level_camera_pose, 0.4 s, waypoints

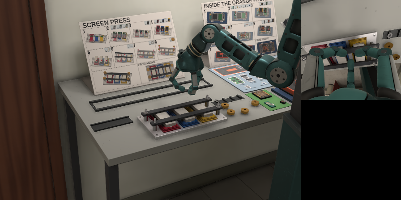R 142 655 1316, -1 100 0, 97 1 -25, 23, tips 0 -20 136, 17 10 136, -17 10 136. Base. Camera 1596, 0 46 89, 100 -1 0
R536664579499600500597501475023t500500500i500500500m500500500 B500500500

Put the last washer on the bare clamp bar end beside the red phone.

R563672595500600500585500447024t500499500
